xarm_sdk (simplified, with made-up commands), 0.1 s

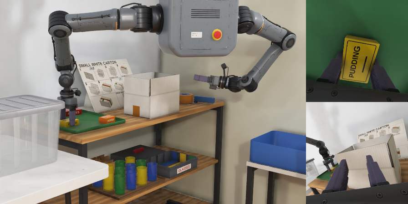R 375 -187 212, 51 85 14, 85 -49 -16, 40. L 345 513 21, 1 0 -100, -85 -52 0, 56. Base. Camera -1909 893 551, 92 -34 -19, -34 -94 1
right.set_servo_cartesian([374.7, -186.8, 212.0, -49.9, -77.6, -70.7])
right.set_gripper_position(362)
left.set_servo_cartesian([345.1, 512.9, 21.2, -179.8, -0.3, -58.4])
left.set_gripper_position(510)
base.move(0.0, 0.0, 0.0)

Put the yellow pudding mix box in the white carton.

right.set_servo_cartesian([374.7, -186.7, 212.0, -49.4, -77.7, -71.2])
left.set_servo_cartesian([342.8, 509.5, 49.2, -179.8, -0.4, -58.4])
left.set_gripper_position(472)
